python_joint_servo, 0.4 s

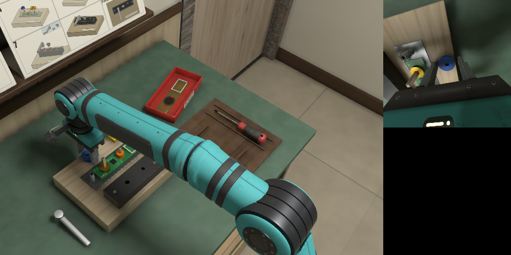R joints -5 24 77 0 79 91, 888 79 62, 0 0 -100, 100 7 0, 50. Base. Camera 250 427 992, 41 -52 -75, -72 -69 8
arm.servo_j([-0.096, 0.413, 1.342, -0.001, 1.385, 1.594])
arm.gripper.move(0.050)
base.move(0.000, 0.000, 0.000)

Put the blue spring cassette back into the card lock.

arm.servo_j([-0.095, 0.413, 1.345, -0.001, 1.382, 1.593])
arm.gripper.move(0.010)
